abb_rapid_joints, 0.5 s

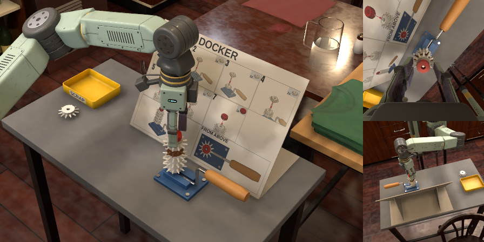R joints -6 107 73 96 70 105 152, 571 -342 969, 0 1 -100, -92 -39 0, 48. Torso joints 580. Camera -169 -798 1723, 66 39 -64, 52 -85 1
MoveAbsJ [-6.3,107.3,73.0,96.3,70.5,104.5,151.9], vmax, fine, tool0;
g_MoveTo 48.4;
Set_torso [580.3];

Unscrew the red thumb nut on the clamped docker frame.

MoveAbsJ [-6.5,106.8,73.0,96.5,70.5,104.2,151.9], vmax, fine, tool0;
g_MoveTo 16.3;
